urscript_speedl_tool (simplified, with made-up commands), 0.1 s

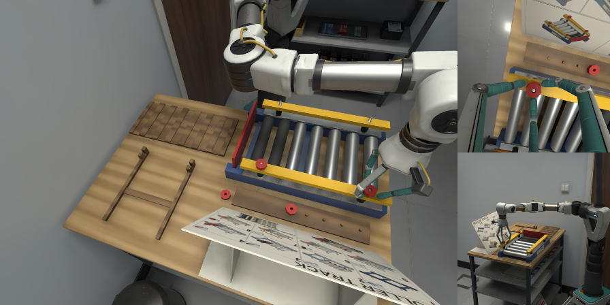R 310 569 262, 0 100 0, -82 0 57, 38, tips 0 -26 200, 21 12 200, -22 12 199. Base. Camera 683, -6 82 57, 100 7 0

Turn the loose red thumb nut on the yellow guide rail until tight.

speedl(in_tool([0.007, -0.002, -0.003, 0.00, 0.00, 0.00]), a=5)
rq_move(206)
set_thumb([0.000, 0.039, 0.000])
set_index([-0.031, -0.020, 0.001])
set_middle([0.016, -0.003, 0.001])
set_base([0.000, 0.000, 0.00])
